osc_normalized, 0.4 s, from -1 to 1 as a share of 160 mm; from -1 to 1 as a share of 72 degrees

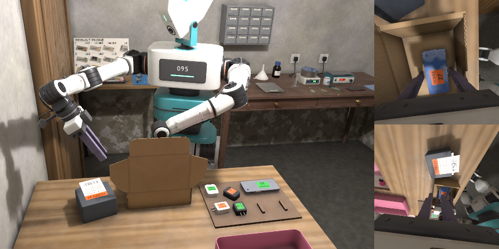R 602 -204 231, -15 48 -87, -95 -30 0, 26. L 474 -32 15, 0 0 -100, -95 -31 0, 83. Base. Camera 1541 173 818, -90 -9 -43, -12 99 4

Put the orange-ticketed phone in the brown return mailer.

[0.000, 0.000, 0.000, 0.000, 0.000, 0.000, 0.59, -0.001, 0.013, 0.300, 0.000, 0.000, 0.000, -0.30, 0.000, 0.000, 0.000]
